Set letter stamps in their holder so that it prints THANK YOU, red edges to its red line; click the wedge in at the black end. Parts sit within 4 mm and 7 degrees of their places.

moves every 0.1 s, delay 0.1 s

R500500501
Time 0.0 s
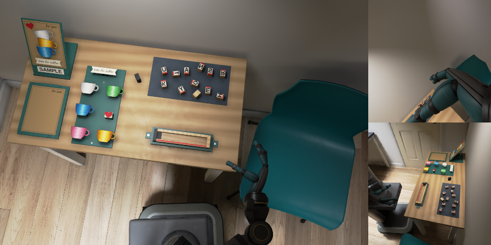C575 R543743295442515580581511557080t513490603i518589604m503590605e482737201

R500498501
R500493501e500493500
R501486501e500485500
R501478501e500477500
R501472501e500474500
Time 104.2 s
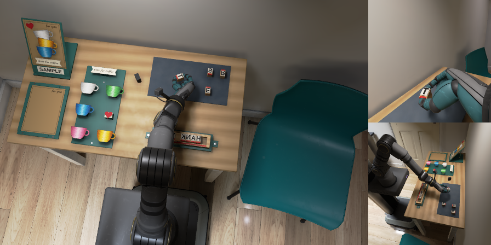C575 R502796369468556577592499538012t513522604i513555605m506537555e489706278

R521500453499474500500
R522501453499474500500
R521501454500474500500
R521501454500474500500
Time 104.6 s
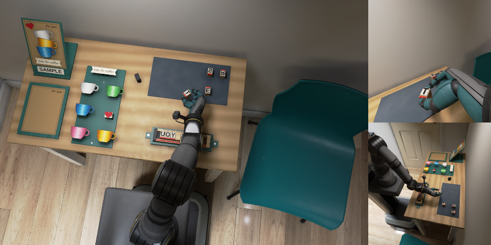C575 R508796353448556564577500564012t513522604i513555605m506538553e499704269

R521500454500475500500
R522500454500475500500
R522500455499475501500
R522501455499474501500
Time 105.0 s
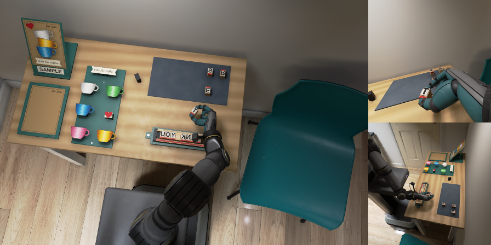C575 R515796335430556544553500585012t513522604i513555605m506538553e506705265

R521501458499474500500
R518501462500474500500
R515500470500476500500
R511500478500480500500
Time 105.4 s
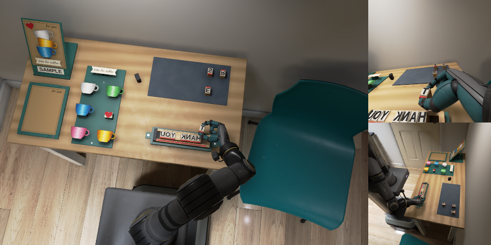C575 R520796322421556525530500596012t513522604i513555605m506538553e513708264

R507500486500487500500
R503500493500493500500
hold
hold
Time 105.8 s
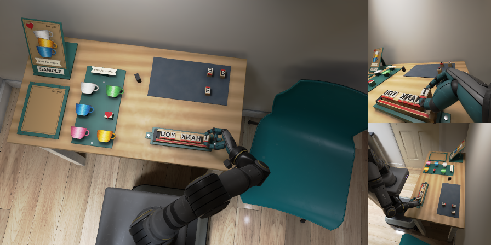C575 R522796317418556512515500599012t513522604i513555605m506538553e515710265

R500500501
hold
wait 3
R499505502
R498510503
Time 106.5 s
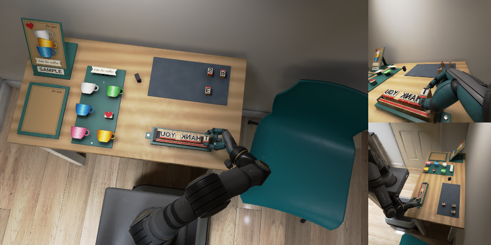C575 R522796317418556512515500599012t513522604i513555605m506538553e515711265

R497512503t502513497
R497510502
R497508501
R498506500
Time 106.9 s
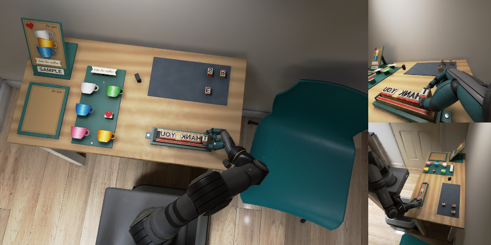C575 R521800318418556512515500599012t514522604i513555605m506538553e517712267

R499507500
R499509500
R500510501
R500508501t501510498i501491498
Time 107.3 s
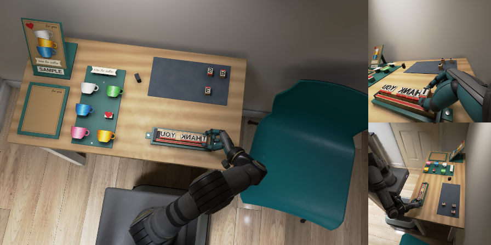C575 R521803318418556512515500599012t514522604i513555605m506538553e518714268

R500505501t500503499i500497499
R500503500t500499500i500501500
Rt500499500i500501500
Rt500498500i500502500
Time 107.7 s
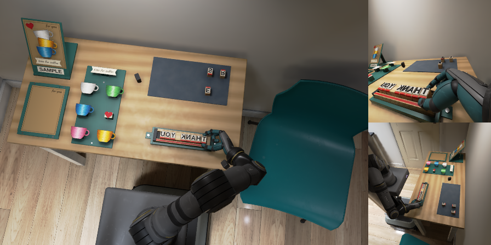C575 R521804318418556512515500599015t514520604i513557605m506538553e519715268

Rt500498500i500502500
Rt500496500i500503500
Rt500498500i500504500m500500502
Rm500499505
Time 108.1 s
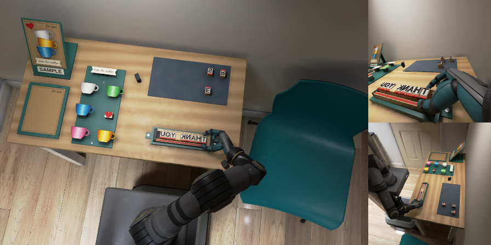C575 R521804318418556512515500599019t514517604i513560605m506538553e519715268

Rm500498506
Rt499500500m500499506
Rm499500505
hold
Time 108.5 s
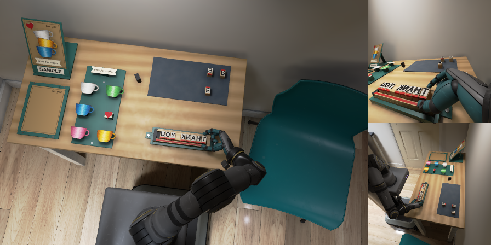C575 R521804318418556512515500599019t513517604i513562605m506536560e519715268

hold
R500488501
R499477501
R496474505500498500500
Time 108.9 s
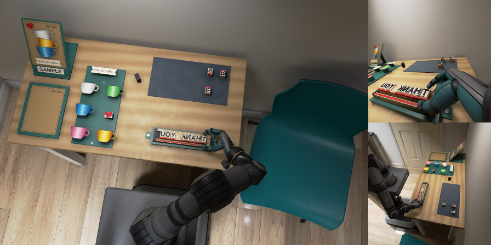C575 R521800318418556512515500599020t513517604i513562605m505536562e517713267

R491480511500495500500
R484489522500492500500
R476495532500490500500
R467499543500489500500e495507517
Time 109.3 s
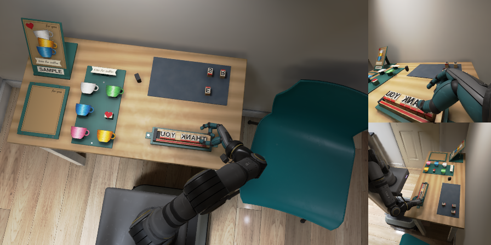C575 R516796323417556506507500600020t513517604i513562605m505536562e514711269

R461500550500488500500e495509521
R457500555500488500500
R456499556500488500500
R455500556500488500500
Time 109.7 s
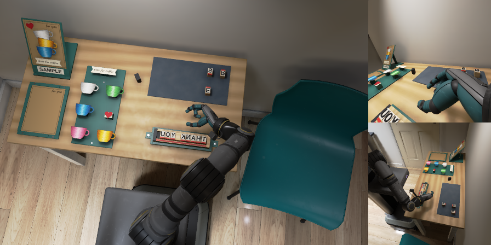C575 R501796343417556492491501600020t513517604i513562605m505536562e512715277

R455500556500489500500
R455501557500489500500
R455502557500489500500
R455505556501488500500
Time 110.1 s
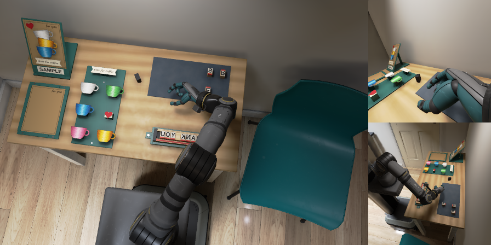C575 R486797362419556480477501597020t513517604i513562605m505536562e508723288

R456507555501488500500
R460508550501489500500
R465508544500489500500
R474507533500491500500
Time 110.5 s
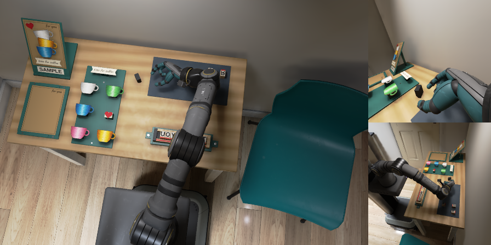C575 R474799377422556470465500594020t513517604i513562605m505536562e502739300

R482506523500493500500
R491503512
R496501505
hold
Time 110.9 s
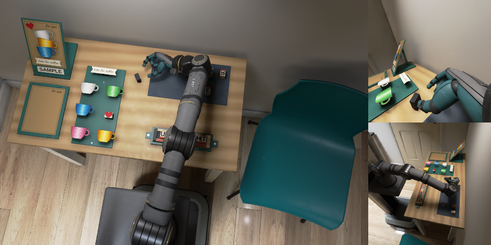C575 R470800383425556465459501591020t513517604i513562605m505536562e498750304

hold
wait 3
R489501495500499500500
R479502490
R474504488
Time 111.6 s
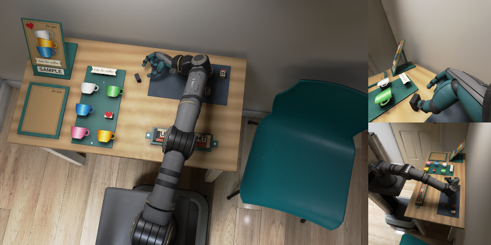C575 R467801382425556465458500591020t513517604i513562605m505536562e498748304

R479506489
R488510493501500500500
R495513496
R499514499
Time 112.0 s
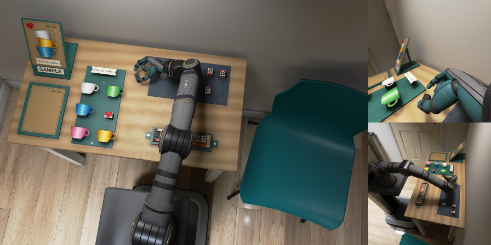C575 R461804379425556465458500591020t513517604i513562605m505536562e496744304

R500513500t500502500i500498500
R500510500t500505500i500495500
R501506500
Rt500504500i500495500
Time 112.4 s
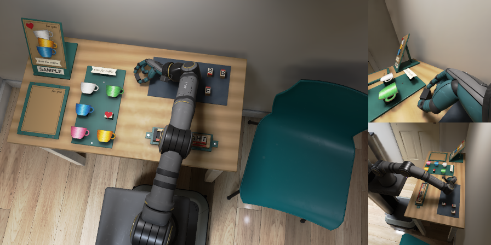C575 R461807379425556465458500591015t513520604i513559605m505536562e496747304

Rt500504500i500495500
R500500500t500505499i500494499
Rt502520494i503480493m500500498
Rt503533485i505468483m501500497
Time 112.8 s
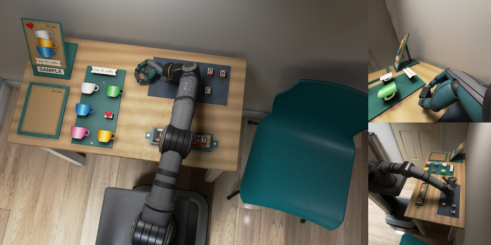C575 R461808379425556466458500591011t513523604i514556605m505536561e496747304

Rt504536482i506465480
R501493500t504536481i505465480m500500497e505497498
R501482500m500500497e502488496
R501471499500502500500e503477493
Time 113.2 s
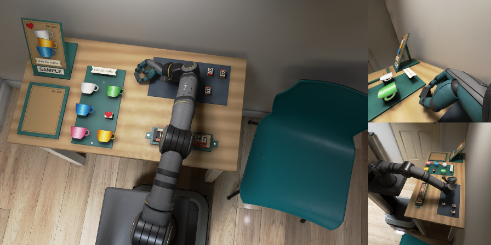C575 R461806379425556465458500591009t512524604i514555605m505536558e497746304

R501466497500507500500t505536482m500500497
R502470494500513500500
R503477491500518501500
R504486488500522500500m500501498
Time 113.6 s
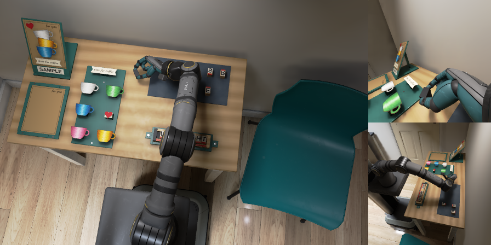C575 R461796378421556475470500595010t512523604i514555605m505536555e498732299

R506493485500524500500
R506497483500525500500
R506500482499525500500
R505501482499525500500
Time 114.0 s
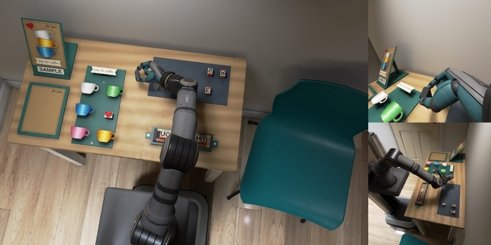C575 R463794374417556499498499600010t512523604i514555605m505537553e499719289

R504501482499524500500
R504501482500524500500
R504500482500525500500
R504500483500525500500
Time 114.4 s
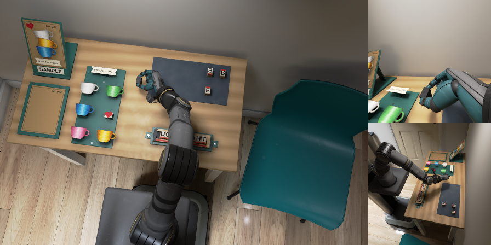C575 R464794368420555523527499596010t512523604i514555605m505537553e497711282

R504500483499525500500
R504500484499525500500t506536481m500500499
R504500484500526500500
R504500484500526500500
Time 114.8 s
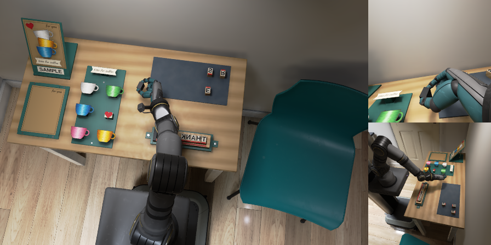C575 R465794363430556544553500585010t512523604i514555605m505537553e490705277

R505500484500526500500
R504500485500526500500
R504500485500526500500
R503500485500526500500
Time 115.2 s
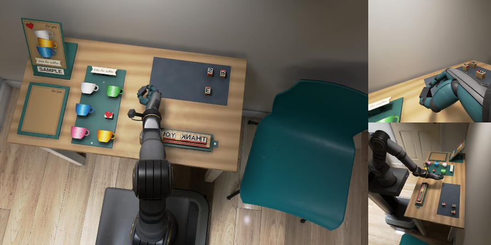C575 R467795359446556563576500565010t512524604i514555605m505537552e482703274

R504500485500526500500
R503500485500526500500
R503500485499526500500
R502500485499526500500
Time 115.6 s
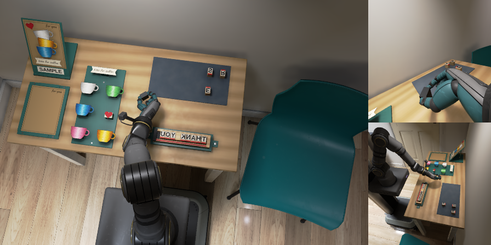C575 R468794354467556576592500540010t512524604i514555605m505537552e476702273

R503500485500526500500
R503501486500525500500
R503500486500525500500
R503500486500526500500
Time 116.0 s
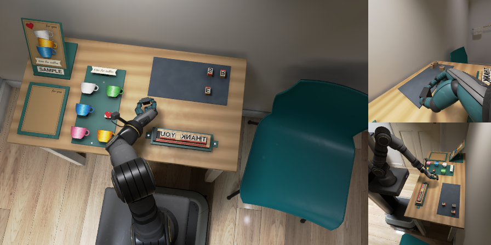C575 R470794349493556583600500508010t512524604i514555605m505537552e472703274

R502500486500526500500
R502500487500526500500t507536481i506466481
R502501487499525500500
R502501487500525501500
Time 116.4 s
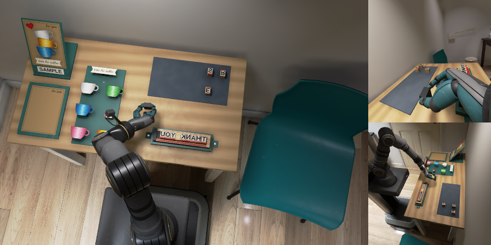C575 R471794344515556582598499482010t514523604i513555605m505537552e468706278

R502500488500525500500
R502500488500525500500
R502500489500526500500
R503500489500526500500
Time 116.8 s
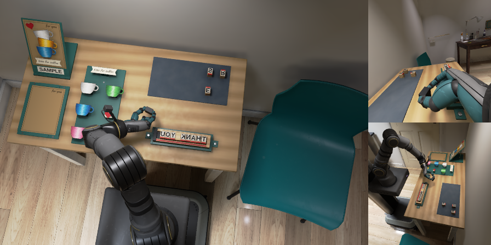C575 R472795339541556572587500450010t517524604i513555605m505537552e466710283

R503500489500525500500
R503500489500525500500t501536481
R503499489500525500500
R504499489500525500500
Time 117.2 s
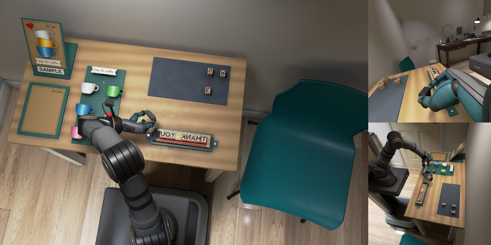C575 R474795335558556559571500430010t516524604i513555605m505537552e464714287

R504500489500525500500
R504500490500525500500
R504500490500525500500
R505500490500525500500
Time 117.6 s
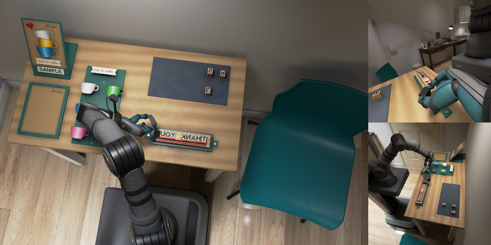C575 R475795331573556539548500412010t516524604i513555605m505537552e464718291

R505500490500525500500t501536482i507465481
R505500490500525500500
R505500490500525500500
R505499491500525500500
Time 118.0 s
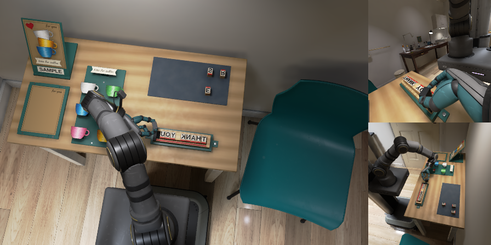C575 R476795327581556517520500402010t515524604i513555605m505537552e466722294

R505499492500526500500
R504499494500523500500
R504500496500519500500
R503500497500513501500
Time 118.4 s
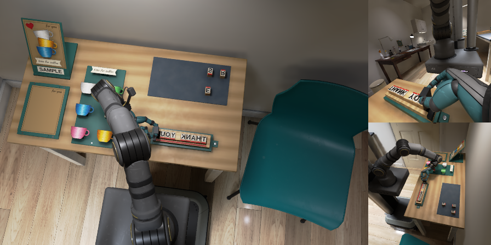C575 R478795324583555494493500400010t514524604i513555605m505537552e469725297

hold
R501500499500503500500
hold
Rt502535482i507464480
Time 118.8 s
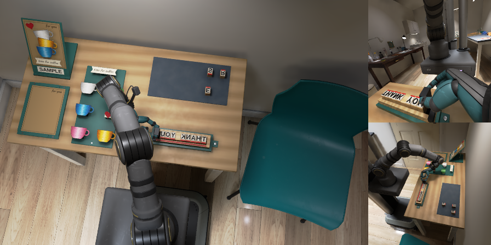C575 R478795323582556488486500401010t514524604i513555605m505537552e469726298

hold
hold
hold
R500505500500499501500
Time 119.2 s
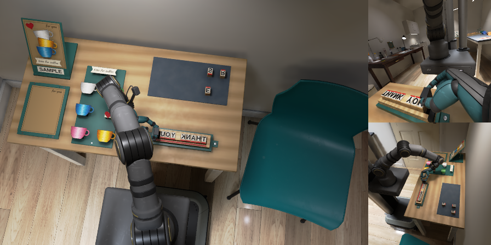C575 R478795323582556489486500401010t510524603i513556605m505537552e469726298

R500510499500498501500
R500513499500497500500
R501511499
R504508500
